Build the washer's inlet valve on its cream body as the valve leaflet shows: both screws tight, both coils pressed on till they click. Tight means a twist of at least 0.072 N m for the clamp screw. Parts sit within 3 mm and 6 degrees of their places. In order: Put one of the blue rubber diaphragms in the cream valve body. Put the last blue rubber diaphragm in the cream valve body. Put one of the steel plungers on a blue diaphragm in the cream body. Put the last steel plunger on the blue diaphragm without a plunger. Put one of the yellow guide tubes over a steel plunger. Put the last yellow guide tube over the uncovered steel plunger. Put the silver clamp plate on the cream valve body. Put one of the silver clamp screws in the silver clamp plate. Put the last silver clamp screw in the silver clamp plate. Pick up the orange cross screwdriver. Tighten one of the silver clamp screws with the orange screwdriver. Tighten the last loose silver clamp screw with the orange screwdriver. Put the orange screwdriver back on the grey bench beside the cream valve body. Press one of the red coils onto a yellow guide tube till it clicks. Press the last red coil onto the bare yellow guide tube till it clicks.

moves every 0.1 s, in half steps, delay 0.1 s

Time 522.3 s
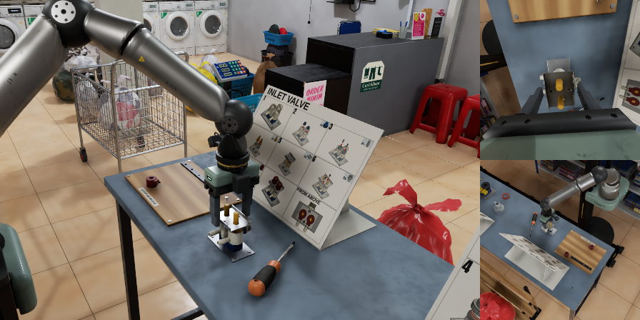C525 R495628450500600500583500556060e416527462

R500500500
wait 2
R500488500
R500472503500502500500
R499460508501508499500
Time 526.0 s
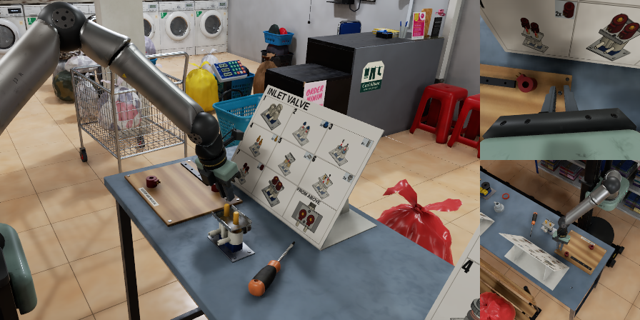C525 R492642497526593527572500430015e405533481

hold
R500500500500500500497
hold
R500500500500500500497
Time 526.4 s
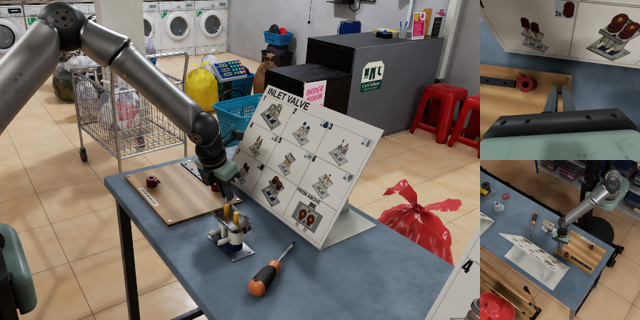C525 R492642497526593527572500430008e405533481

hold
hold
R500486500
R499472499
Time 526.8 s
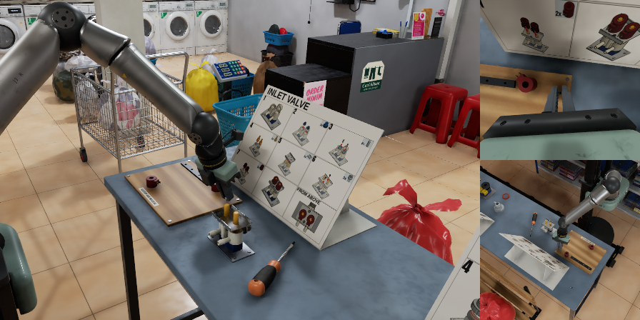C525 R492640497526593527571500430008e404532481

R501456489500502500500
R506446473500504500500
R510450445500508500500
R515462417499512501500
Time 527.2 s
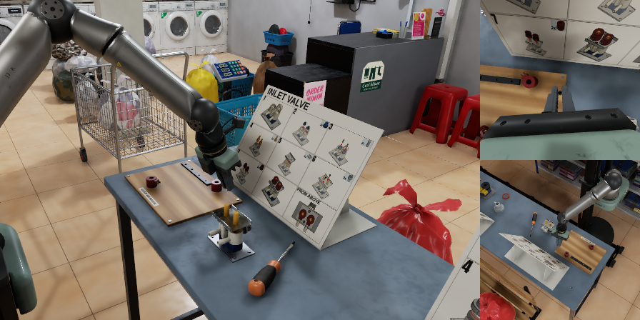C525 R494630491527593526569500428008e401527477

R517470405499512501500
R517470402500512500500
R517470399500514500500
R517472402500514500500
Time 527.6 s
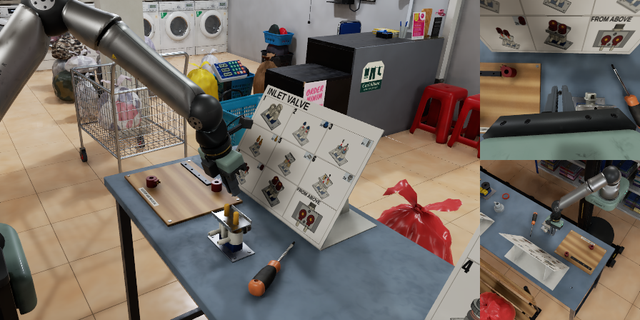C525 R497624472529593524563500422008e403523471

R515482414500512500500e515494478
R513492430500510500500
R507510459
R502522485500502500500
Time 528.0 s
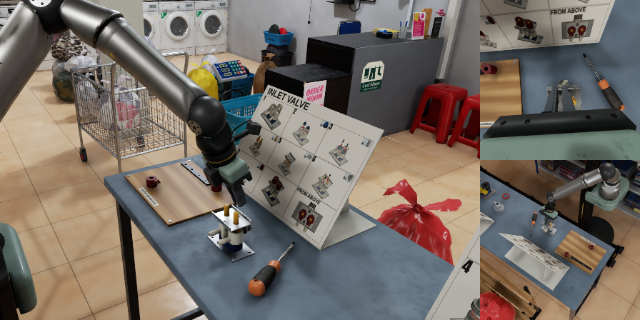C525 R500621454531593521556500417008e407521465

R500516500
hold
hold
hold
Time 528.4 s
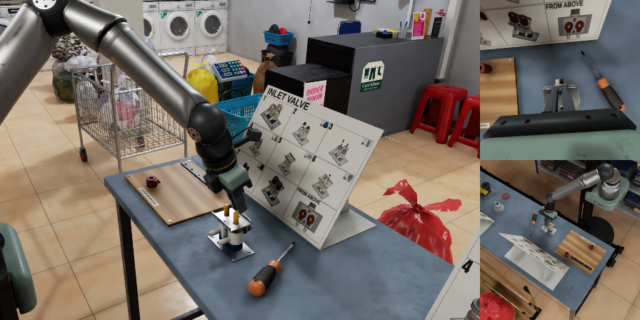C525 R500623454531593521555500417008e408522465

hold
R500504500
R500508500
R500510500
R500510500
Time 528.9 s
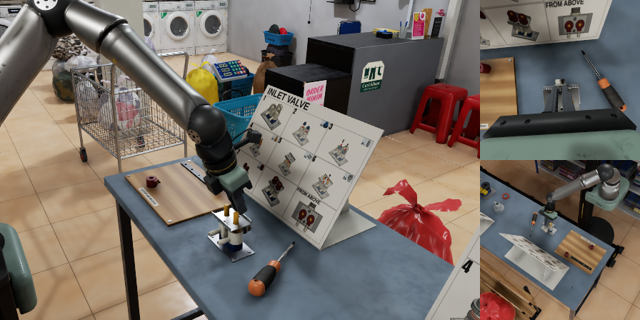C525 R500625454531593521555500417008e409523465

R500510500
R500506500
hold
hold
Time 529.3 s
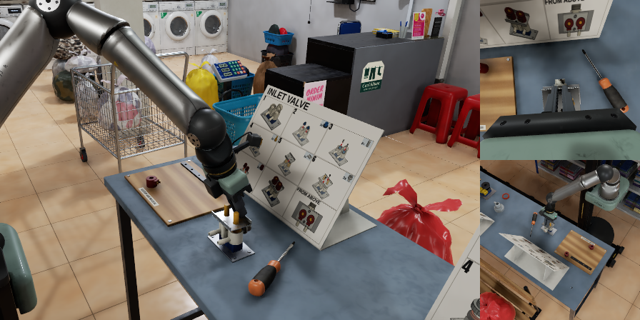C525 R500626454531593521555500417008e409523465

R500500500500500500505
hold
hold
hold
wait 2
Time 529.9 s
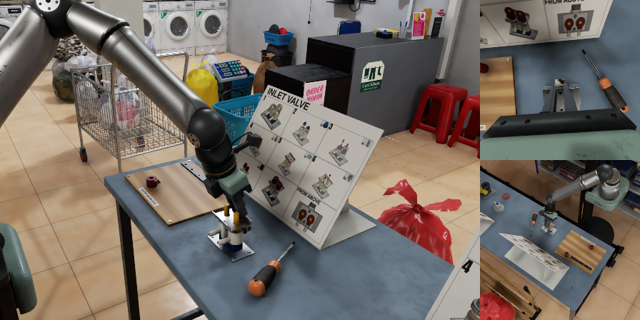C525 R500626454531593521555500417013e409523465

R500488500
R500472503
R501458513
R501454528501500499500
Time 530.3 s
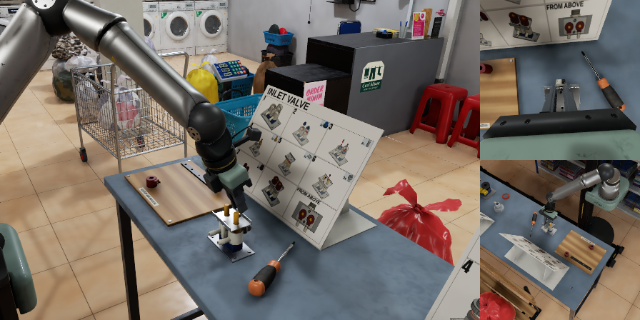C525 R500620455531593521555500417013e407521465

R501466558502500496500
R499480584503500495500
R500490602505500493500
R499494605505500493517
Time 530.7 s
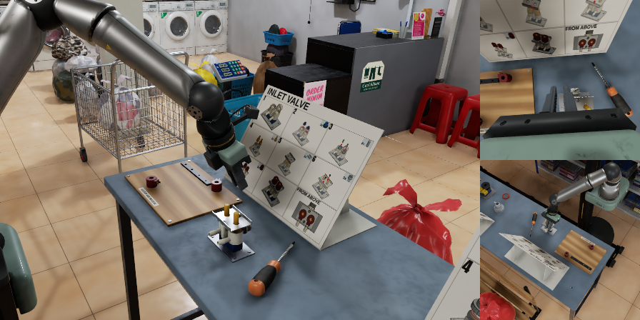C525 R500615472535591524555500417013e400520470

R498496606505500493500
R499494608505500493500
R498492606505500493500
R501494606506500492500
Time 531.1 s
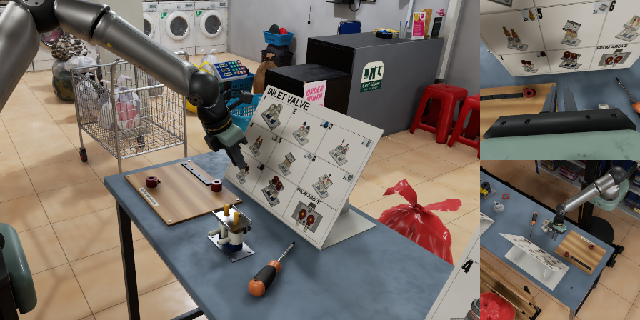C525 R500614496539588526555500417030e395523478

R499494605506500492500
R499494605505500493500
R498492606503500492500
R499494605503500492500
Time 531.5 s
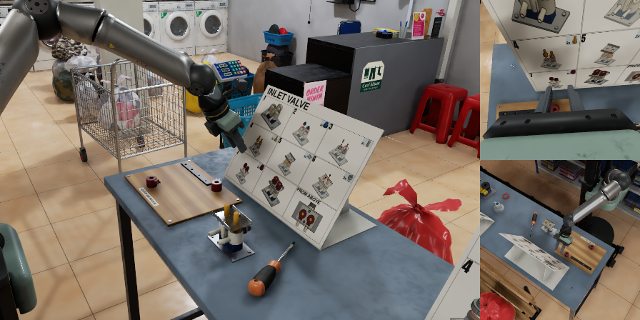C525 R499612520544585529555500417030e391529487

R499494605506500492500
R501494606506500492500
R499492608505500493500
R499494605505500493500
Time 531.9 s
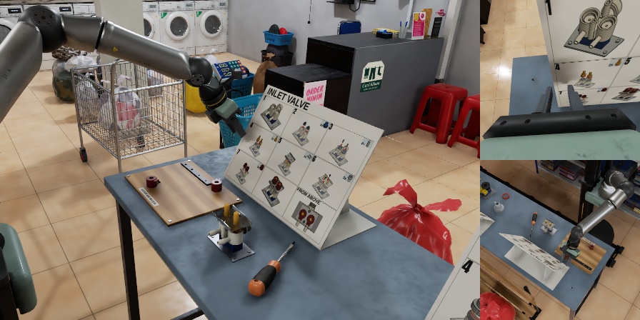C525 R499611543549581532555500417030e388539496

R498496600505500493500
R499500595505500493500
R500510578505498493500
R502520557
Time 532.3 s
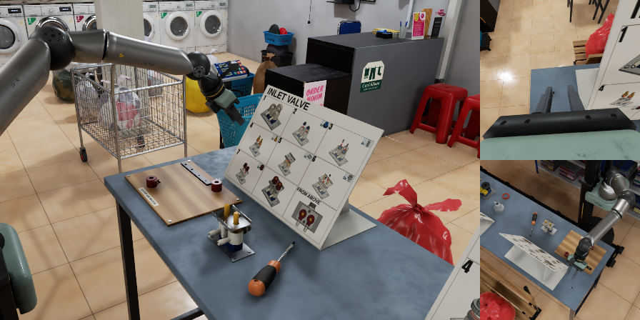C525 R498611564552578535555500417030e389550503

R502532533503500497500
R500544516
R500548506
R500552500e501524510
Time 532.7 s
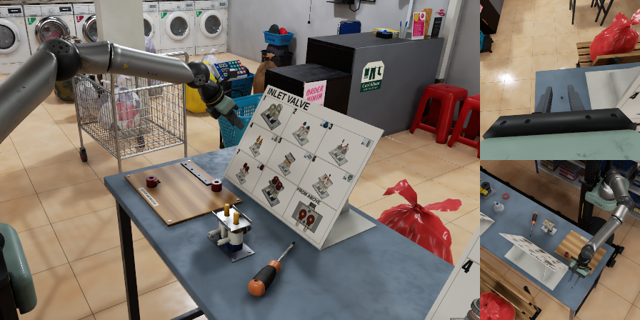C525 R499620569553577536555500417030e390556505

R499554499
R500552500
R500548500
R500544500
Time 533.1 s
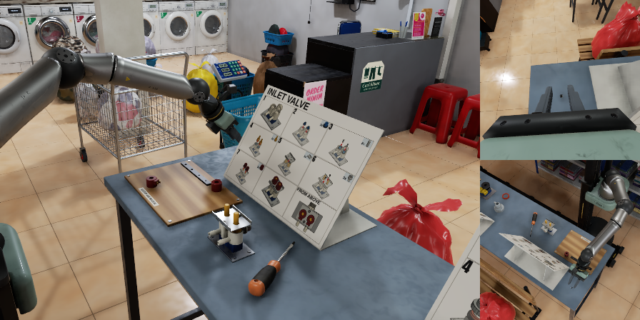C525 R499632569553577536555501417030e391561507

R500532500
R500520500
hold
hold
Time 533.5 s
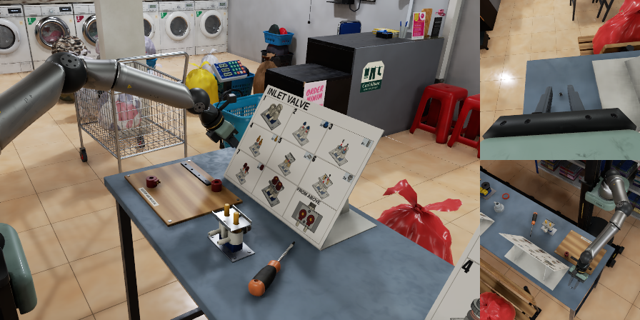C525 R499637569553577536555500417030e392563507

hold
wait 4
R500508500500500500497
R500516500500500500496
R500524500
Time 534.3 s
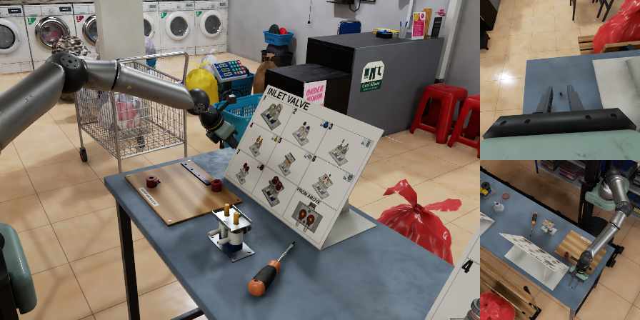C525 R499638569553577536555501417026e392564507

R500526500500500500497
R500522500
R500514500500500500497
hold
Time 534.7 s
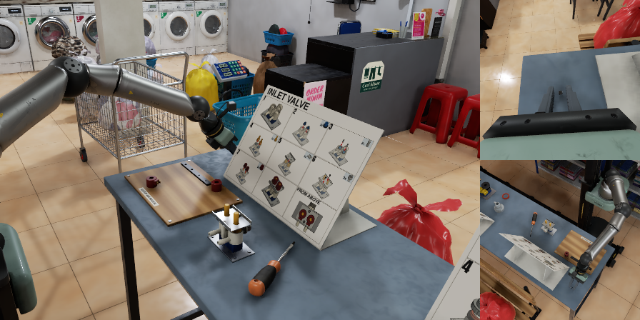C525 R499643569553577536555501417020e393566508

hold
R500500500500500500497
hold
R500500500500500500497
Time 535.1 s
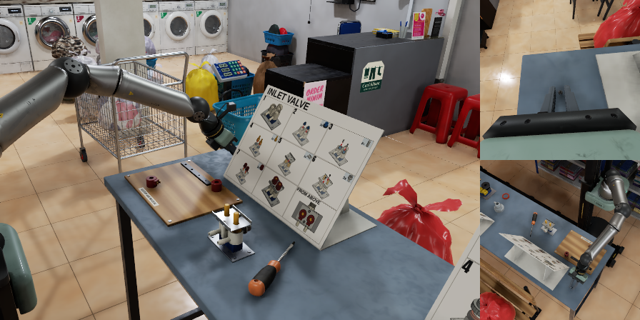C525 R499643569553577536555501417017e393566508

hold
R500500500500500500497
hold
R500500500500500500497
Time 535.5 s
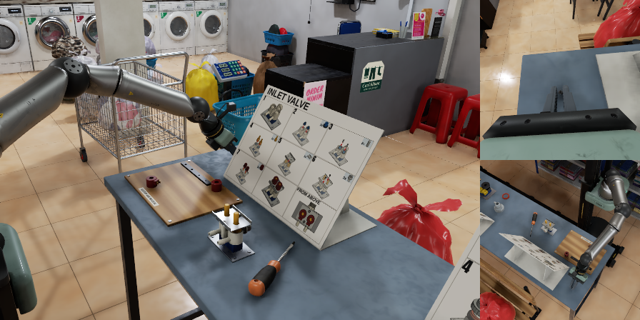C525 R499643569553577536555501417011e393566508

hold
hold
hold
R500486500
R500470500500500500496
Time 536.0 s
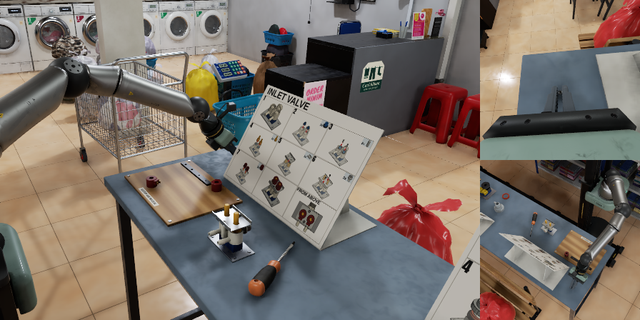C525 R499642569553577536555501417008e392566508

R500448500500500500497
R500434497
R500432484
R498440467
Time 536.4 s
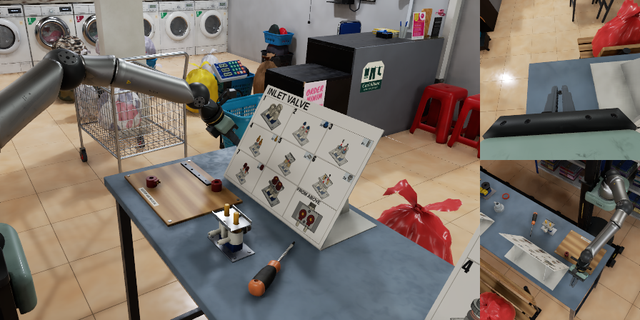C525 R499629567553577536555501417008e390559506

R496456445
R495472425
R495484410
R495490401
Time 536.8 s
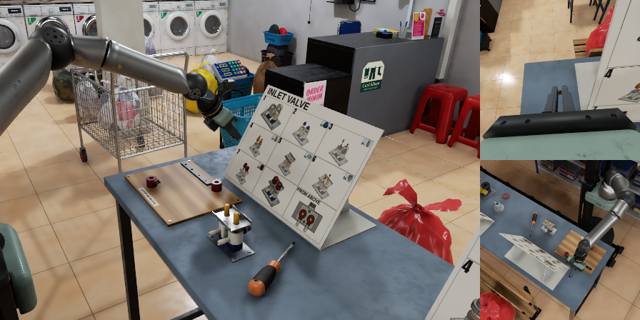C525 R498622554553577536555501417008e388548501

R495492398e503432449
R493492399e507438445
R495492398e511440440
R493492396e514444437
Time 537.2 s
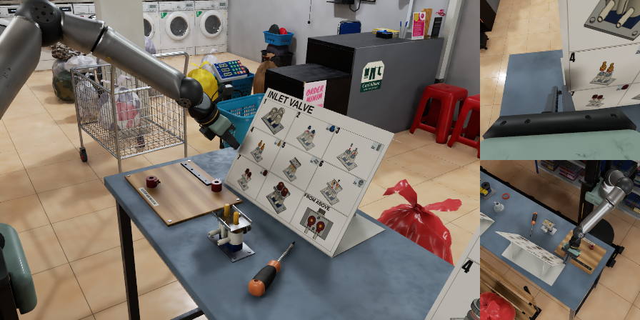C525 R497619529554576536555501417008e390529486

R493492399e514448437
R493492399e511456440
R493492399e508462442
R493492399e506468447
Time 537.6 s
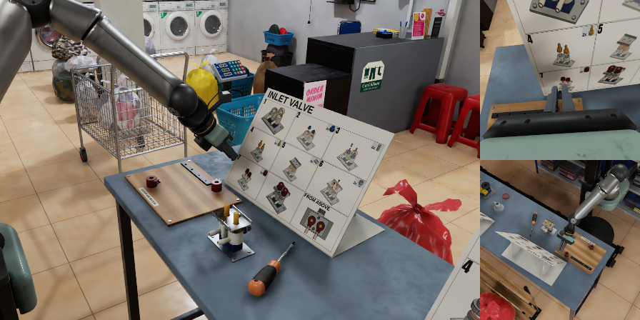C525 R495618506553577536555500417008e393518472

R495492398e503472452
R495494398
R493494399
R495492398
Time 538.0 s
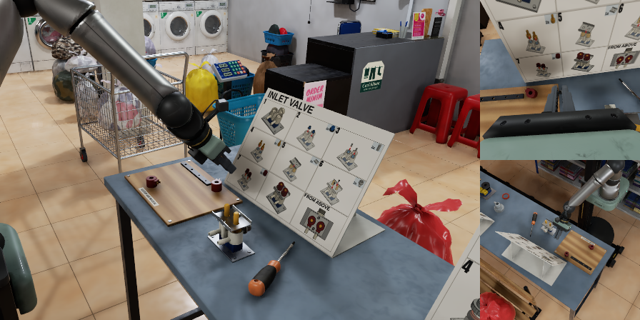C525 R494616486553577536555500417008e393513464

R495492398
R495492398
R493494402
R496498408
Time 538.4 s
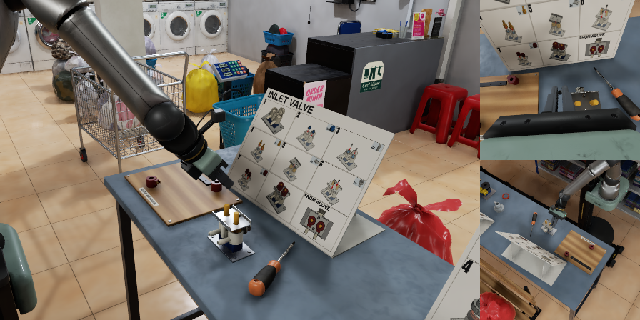C525 R493614460553577536555500417008e395509452

R496508426
R497520449
R499534474
R499538493
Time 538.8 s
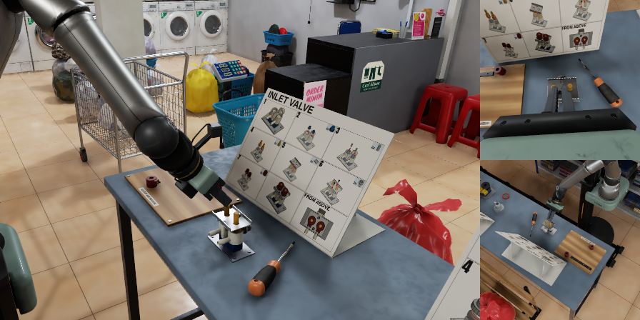C525 R492618448553577536555500417008e400510450

R500530500
R500518500
R500510500
hold
